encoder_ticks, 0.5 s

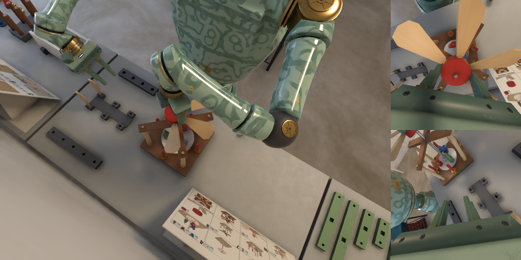R joints 37 64 -35 108 134 -95 -6, 396 -256 201, -10 64 -76, 88 -30 -37, 36. L joints 77 18 -68 110 132 -142 -69, 399 42 258, -1 0 -100, 49 87 -1, 67. Torso joints 348. Base. Camera 642 237 832, -36 -18 -92, -54 84 5
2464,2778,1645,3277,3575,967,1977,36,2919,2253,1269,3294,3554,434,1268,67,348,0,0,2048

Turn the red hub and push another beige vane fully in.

2548,2784,1566,3304,3366,763,1925,36,2917,2253,1271,3295,3554,432,1261,57,348,0,0,2048
